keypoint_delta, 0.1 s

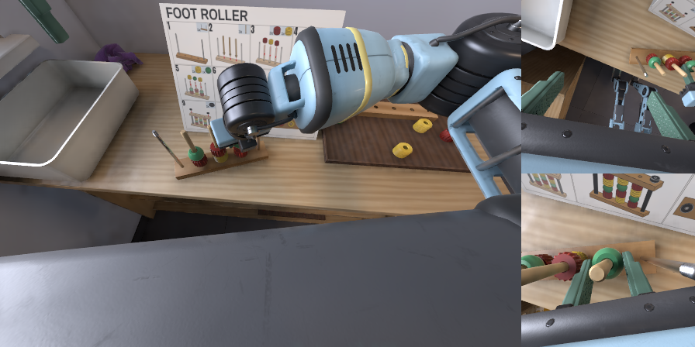R -54 358 278, -17 91 39, 92 0 39, 38. L -328 116 264, 1 100 -9, 100 0 10, 110. Base. Head -6 63. Camera 1201, 0 89 46, 100 0 0

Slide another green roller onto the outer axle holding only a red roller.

R500513500505500502495500498 L500500500 B500500500
